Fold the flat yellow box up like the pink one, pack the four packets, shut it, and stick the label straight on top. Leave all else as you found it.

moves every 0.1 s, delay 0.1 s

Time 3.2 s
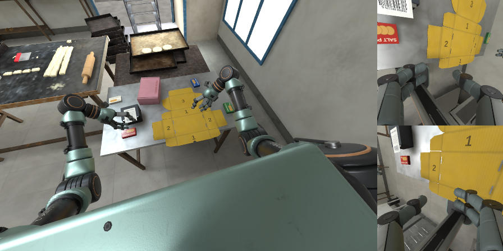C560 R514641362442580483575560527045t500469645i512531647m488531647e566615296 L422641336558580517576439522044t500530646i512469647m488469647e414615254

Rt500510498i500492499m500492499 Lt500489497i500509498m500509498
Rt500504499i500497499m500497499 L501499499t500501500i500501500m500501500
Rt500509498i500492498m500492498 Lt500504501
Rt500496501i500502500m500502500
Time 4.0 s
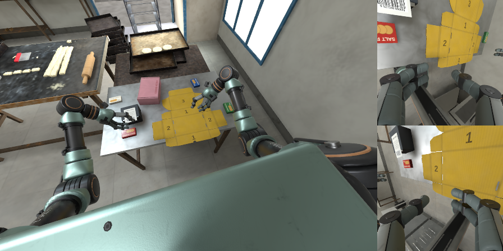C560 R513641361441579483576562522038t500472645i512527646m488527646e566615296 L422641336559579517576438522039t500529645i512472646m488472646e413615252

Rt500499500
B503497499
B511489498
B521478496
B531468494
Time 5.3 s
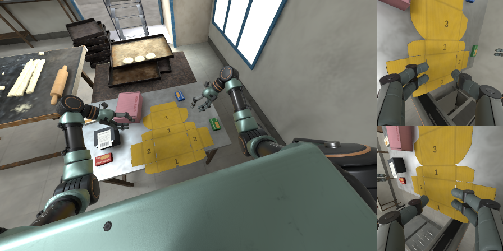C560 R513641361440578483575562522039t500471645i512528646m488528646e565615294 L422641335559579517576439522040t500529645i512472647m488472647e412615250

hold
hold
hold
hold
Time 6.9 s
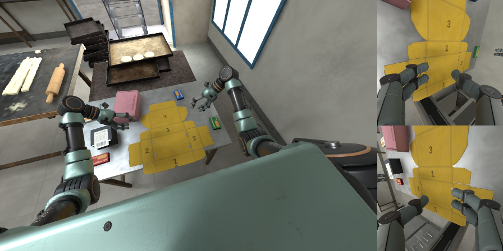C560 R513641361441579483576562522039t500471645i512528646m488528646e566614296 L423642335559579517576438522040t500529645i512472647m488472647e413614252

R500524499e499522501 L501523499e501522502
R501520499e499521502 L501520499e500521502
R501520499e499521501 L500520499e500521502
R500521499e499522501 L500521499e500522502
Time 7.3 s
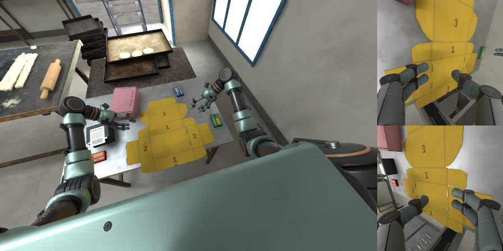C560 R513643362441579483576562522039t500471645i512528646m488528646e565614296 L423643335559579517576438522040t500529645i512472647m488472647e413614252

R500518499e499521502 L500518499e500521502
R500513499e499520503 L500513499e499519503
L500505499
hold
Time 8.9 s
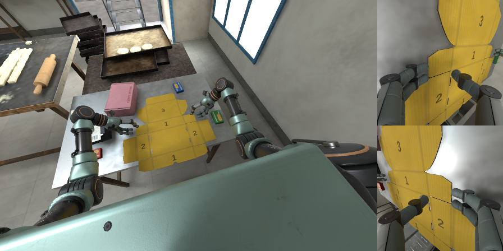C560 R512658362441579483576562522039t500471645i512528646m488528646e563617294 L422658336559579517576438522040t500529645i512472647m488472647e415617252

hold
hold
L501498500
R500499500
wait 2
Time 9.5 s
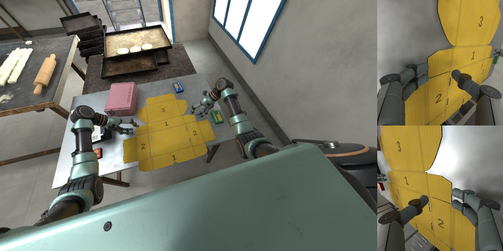C560 R512658362441579483576562522039t500471645i512528646m488528646e563617294 L422658337559579517576439522040t500529645i512472647m488472647e415617252

hold
R500502499 L500502499
R500504498 L501504499
R500506498 L501506500
R499506499 L501506500
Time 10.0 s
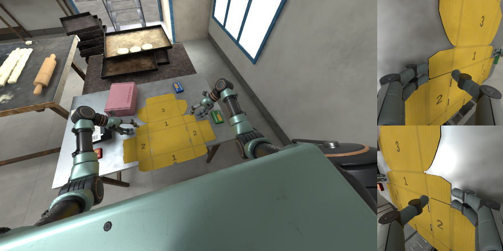C560 R512659362441579483576562522039t500471645i512528646m488528646e563617294 L422659337559579517576438522040t500529645i512472647m488472647e415617252

R499506499 L501506499500501500500
R499505499 L501505499
R500503498 L501503499
hold
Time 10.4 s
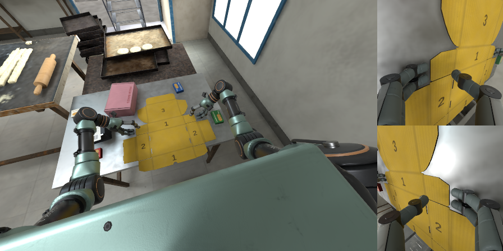C560 R512661362441579483576562522039t500471645i512527646m488527646e562617294 L422661337559579517576438521039t500529645i512473646m488473646e416617253

hold
Ri500502501m500503501
Ri500503501 Li500498501
R498500498 L504500500i500497501m500497501
R495500498i500504501m500504501 L506499501
R494500497 L507500501i500497501m500497501
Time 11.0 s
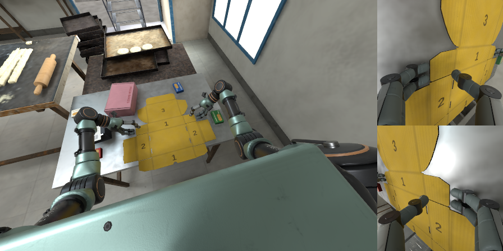C560 R511661362441579483576561522038t500471645i512527646m488527646e562617294 L423661337559579517576439521038t500529645i512473646m488473646e416617253

R493500497m500504501 L507500501i500497501m500497501
R493498497i500503501 L507498501
R494494497 L507494500
R495488497 L507488500
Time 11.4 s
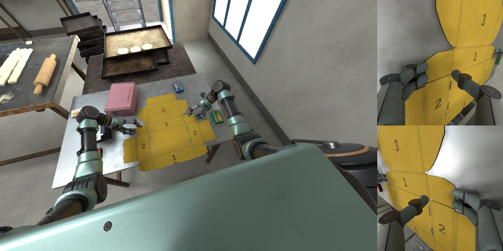C560 R509661362441579483576561522042t500471645i512530647m488530647e560618294 L425661338559579517576439521041t500529645i512470647m488470647e418617254

R494482497 L507482500
R492479496i500497499m500497499 L508478501i500503499m500503499
R490478496i500495499m500495499 L511478502i500505499m500505499
R488480495i500493499m500493499 L513480503i500507499m500507499
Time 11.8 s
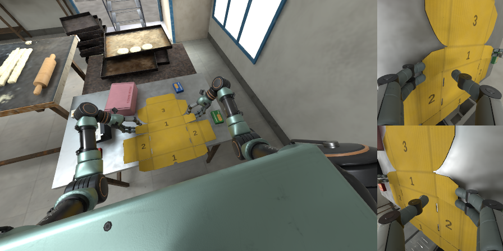C560 R507654361441579484576561522046t500471645i512535648m488535647e560618293 L427654338558580516577439521046t500529645i512466647m488466647e418617253

R485482495499500501500i500491499m500492499 L516482503i500508499m500508499
R482485494i500491499m500491499 L518485504i500509499m500508499
R482487494i500491499m500492499 L518488504500500498500i500508499m500507499
R489492496m500494500 L511492502m500505500
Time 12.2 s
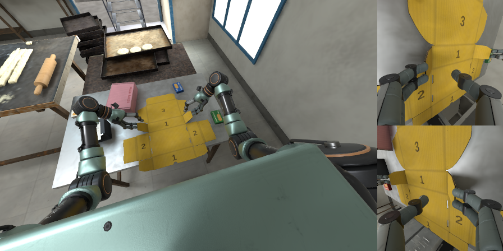C560 R503647360442580484577560522041t500471645i512529646m488529646e556617294 L431647340558580517577440521040t500529645i512471646m488472646e421617256

R499495499 L502495499m500502500
R511502502m500500501 L490502496i500500501m500500501
R519510504i500501500 L482510494
R521517505500500502500t500502500i500502500m500502500 L479517494501500498500t500498500i500498500m500498500
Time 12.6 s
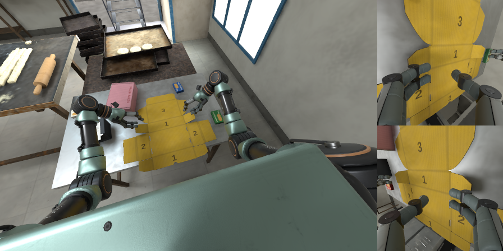C560 R503646360441579483576561521035t500471645i512523646m488524646e556617294 L431646339559579516576439521036t500529645i512476646m488476646e421617256

R521520508499500503500t500504500i500498501m500498500 L478520496501500497500t500496500i500503500m500503500
R519523511499500504500t500504500 L478523499501500496500t500495500i500503500m500503500
R516523512499500505500t500502500i500501500m500499500 L480523502502500495500t500498500i500501500m500501500
R510515508t500505499i500497499m500495499 L487515501t500492498i500506499m500506499
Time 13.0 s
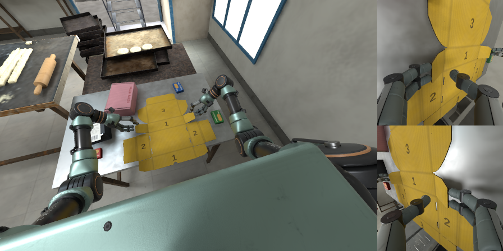C560 R510654363438577482574564521032t500474645i512523647m488523647e562616296 L423654339562576517574436521031t500525645i512477646m488477647e415616254

R505505503t500502500i500499500m500499500 Lt500497500i500502500m500502500
Rt500504499i500496499m500497499 Lt500493498i500506498m500506498
Rt500499500i500501500m500501500 Lt500502501i500498501m500498501
Rt500499501i500501501 Lt500503501m500497501
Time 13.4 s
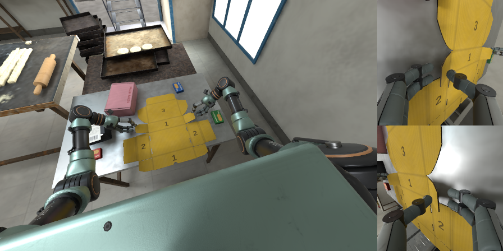C560 R513658365436575482572567520025t500478645i512521646m488520646e564615297 L420658339564574518572433520020t500519644i512481645m488481645e413614254

Rt500499501i500501501
R495501499499500502500m500499500 L504502502500500498500t500501500i500499500m500499500
R488504498499500504500t500506498i500495498m500496499 L511505505501500496500
R483507497499500505500t500501500i500499500m500501501 L516507507501500495500t500498499i500502499m500502499
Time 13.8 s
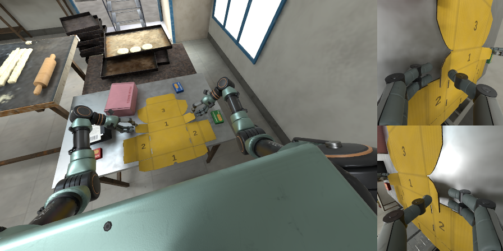C560 R511658365435573481571568520027t500477645i512522647m488521646e564615297 L421658340566573518570432520027t500522645i512479647m488478647e413614255

R482507496499500504500t500507498i500494498m500496499 L518506506501500496500t500491498i500508498m500507498
R484505496499500503500t500501501i500499501m500499501 L516504505t500496500i500505500m500504500
R489502497t500503501i500497501m500496501 L511503503501500499500t500498501m500503501
R494501497499499501500t500502501i500497501m500497501 L507501501500500499500t500498501i500503501m500502501
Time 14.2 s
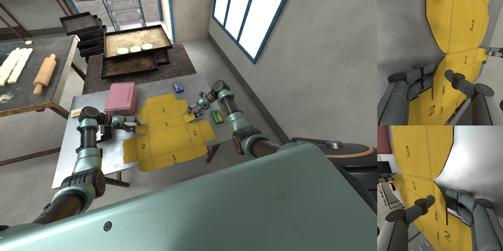C560 R505661364431570480567572519019t500482645i512518646m488518646e560615297 L428661342569570519567428519016t500517644i512484646m488483646e416614257

Rt500504500i500495500m500495500 L503500500499501499500t500500501i500500501m500500501
R501499500499499500500t500506498i500495498m500495498 L500499499t500494498i500505498m500505498
Rt500502500i500497500m500496500 L498499500499502500500t500498500i500503500m500503500
R502498500499498499500t500503500i500496500m500496500 L498499499t500496500i500505500m500505500
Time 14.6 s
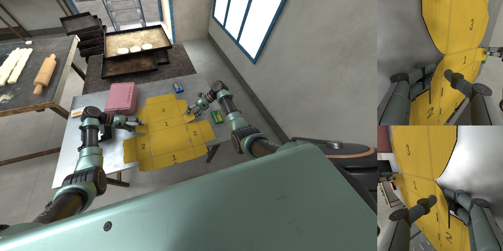C560 R504661364431569478566572519009t500487644i512513646m488513646e559614298 L429661343570569517567428519011t500514644i512486646m488486646e417614258

R502499500t500502501i500497501m500496501 L499498499500502500500t500498501
R501498500500498501500t500503501i500496500m500495500 L499498498t500497501i500505500m500504500
R502498499502498502500t500504501i500495500m500495500 L499498499502502499500t500496500i500505500m500505500
R502498498504498503500t500505500i500495500m500494500 L500498498505502499500t500495500i500505500m500505500
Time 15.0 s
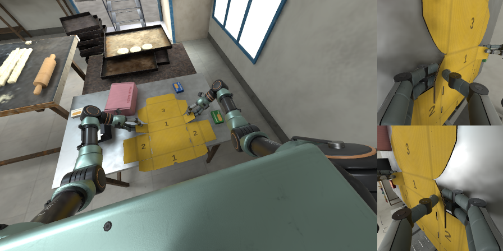C560 R504661364432569476566573520003t500489646i512510647m488509647e558613300 L428661343570569516567428518004t500511645i512490647m488490646e417613260

R502498497506498504500t500503500i500495500m500498500 L500497497508502499500t500495500i500502500m500505500
R501497497506498504500t500509496i500494497m500493497 L500497496507502500500t500495498i500505498m500503499
Rt500517491i500488493m500488493 L500498497504501500500t500488493i500512494m500509495
R500498499501500501500t500522486i500483490m500484491 Lt500481488i500518491m500515492
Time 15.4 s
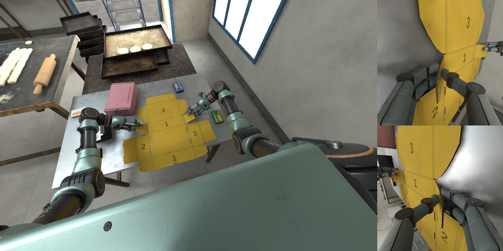C560 R505660364429567479562574527000t500491646i512508647m488506647e560615298 L428661342572567519567426509000t500509646i512491647m488493647e416614257

Rt500521488 Lt500480488i500518490
Rt500521488i500482491m500484492 Lt500480489i500518491m500515493
hold
R501499499 B503500500
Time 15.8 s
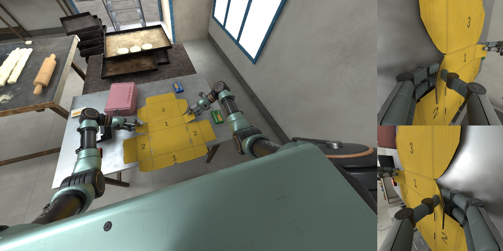C560 R504661364429567479561574527000t500492645i512508646m488506646e560615297 L428661342572567520567426509000t500507644i512492647m488494646e416614257

B510500500
L500499500 B516500500
B514500500
hold
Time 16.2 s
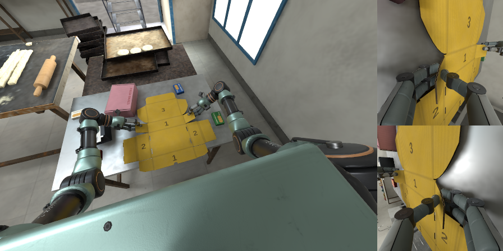C559 R504660364429567479561574527000t500493645i512507646m488506646e560615299 L428660343572567520567426509000t500507644i512493647m488494646e416614258

hold
hold
hold
hold
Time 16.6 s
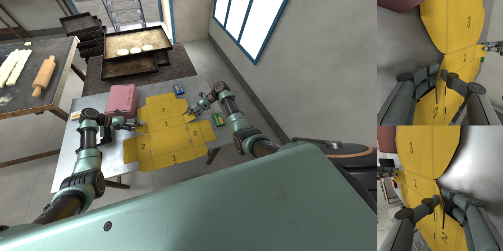C560 R505660364429567479561574527000t500493645i512507646m488506646e560615298 L428660342572567520567426509000t500507644i512493647m488494646e416615257

hold
hold
hold
hold
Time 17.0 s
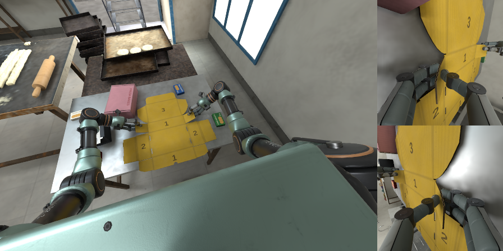C560 R505661364429567479561574527000t500493645i512507646m488506646e560615297 L428661342572567520566426509000t500507644i512493647m488494646e416614257

hold
R502497497511496507500 L500497496513504500500
R504496495522493515500 L499495493526507499500
R506495492527490518500 L499495490533510499500
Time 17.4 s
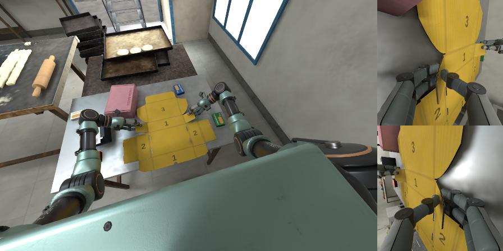C560 R505660364427566481558575532000t500493645i512508646m488506646e561616296 L428660342572566522567425503000t500507645i512492647m488494646e416615255

R506493491528487518500 L500494490534513500500i500520490m500513493
R505494492529485516500t500520489i500479490m500486493 L500494490533515502500
R504496492529483514500 L501495491532516503500
R504496492530482512500 L501496491531518505500i500524488m500511494
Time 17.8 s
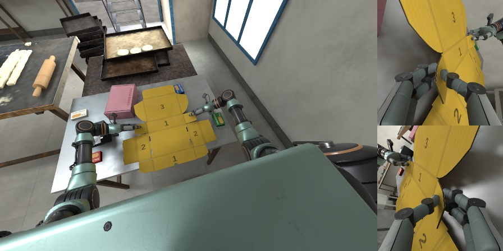C560 R506658361414550491529563572000t500492645i512511647m488504646e569619289 L428658339578550537562437454000t500508645i512489647m488496645e413619244

R504496490530481510500i500476488m500488494 L502496490531519508500
R504496490531482508500 L502496490531519510500
R503496490532482506500 L502496490531518511500
R503497490533482505500 L503497490530518513500
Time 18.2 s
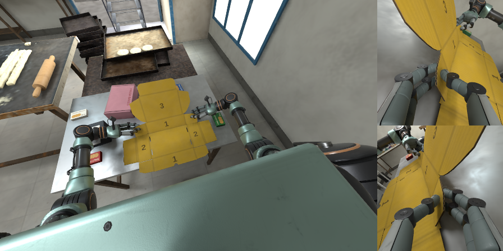C560 R508656357410542488501530595000t500492645i512511647m488504646e572620286 L428656335583542537551471419000t500508645i512490647m488496645e412620241

R503497490533482503500 L503497489529517514500
R502498489533484502500 L504498489529516516500
R502498488534485502500 L504499489530515517500
R503500486535487502500 L504500487531513517500
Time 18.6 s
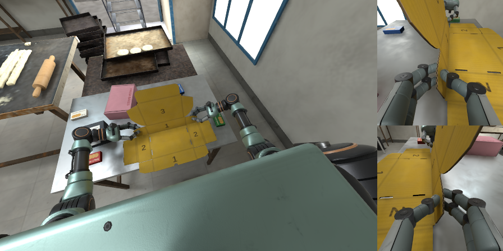C560 R509656353411544487479485597000t500493645i512510647m488504646e574621283 L430656331582544536533515407000t500507645i512490647m488495646e412620237

R503501486536489502500 L505501486531511517500
R503503485535491502500 L505503486530509517500
R503505485535491501500 L505505486530509518500
R503508487534489498500 L505508487529511520500
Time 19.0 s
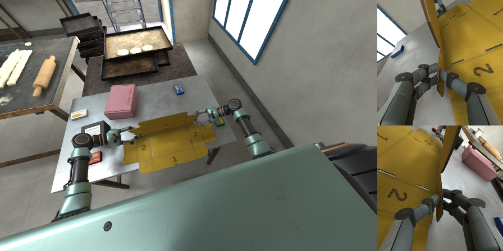C560 R510656349411545496467441573000t500493645i512509646m488505647e579623275 L431656326578546543510559420000t500507644i512492646m488495646e412623228

R502509489532488496500i500479490m500486492 L504510489525512520500t500481490i500521490
R501509493525490495500 L503509493518511517500
R500506495516493496500 L502506496511507512500
hold
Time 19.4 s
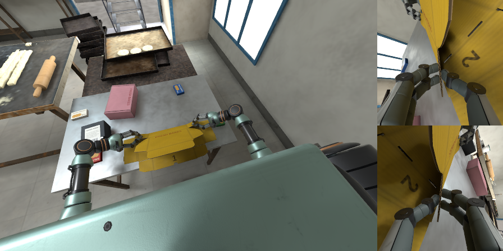C560 R511658345413549502455420540000t500493645i512509646m488505646e582624268 L432658323573550547483580442000t500508645i512491646m488495646e414624220

R500503498498501499500 L501503498499499500500
R499501502485507502500 L500500502489493491500
R498497506473512504500 L498498506480488482500
R498495510465515503500 L497495510472485478500
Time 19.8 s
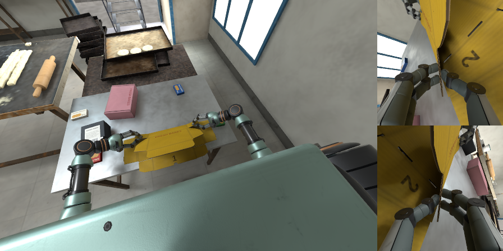C560 R511658345413549501456421544000t500493645i512509646m488505646e582624267 L432658323573549547485579440000t500507645i512491646m488495646e413624220

R497494512462515501500i500481491m500485493 L496494512468485479500
R497494512462514499500 L496494512467487481500
R497495512462513498500 L496495511466487482500i500518491m500514494
R497496512462512497500 L497496512466488482500
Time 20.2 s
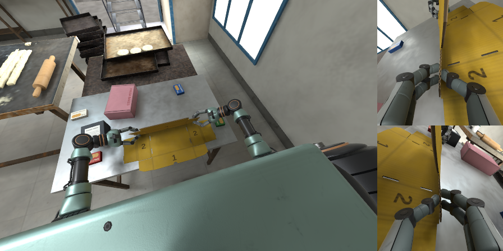C560 R510656350411546494473460587000t500493645i512507646m488506647e579623274 L431656327579546541523541411000t500508645i512493646m488494646e412623227

R497497512462511497500t500515492i500486493m500487494 L497497512467489483500t500485492i500514493m500511495
R497498511466510497500t500505498i500495498m500496498 L497498511470490484500t500495498i500505498m500504498
R497499509472508498500t500499500i500501500m500501500 L497499509475492486500t500501500i500499500m500499500
R498500506479506499500t500498500i500502500m500502500 L498500506481494489500t500502500i500498500m500498500
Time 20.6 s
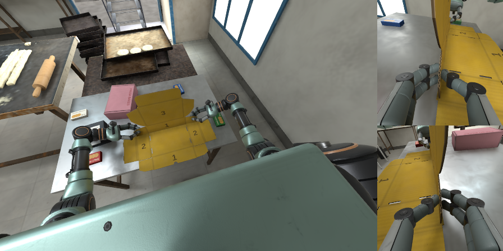C560 R509656354411544485485504599000t500492645i512507646m488506647e574620284 L430656331583544534539496408000t500508645i512492646m488493646e412620238

R499500504486504500500t500500499i500500499m500501500 L499500504488496493500t500500499i500501500m500500499
R501499502492502500500t500499500i500500499m500501500 L499499501494498497500t500501500i500500499m500499500
R502498500t500497500i500503500m500504500 L498498499t500504500i500497499m500496500
R505496501t500489500i500511500m500511500 L495496498500500500500t500511500i500489499m500489500
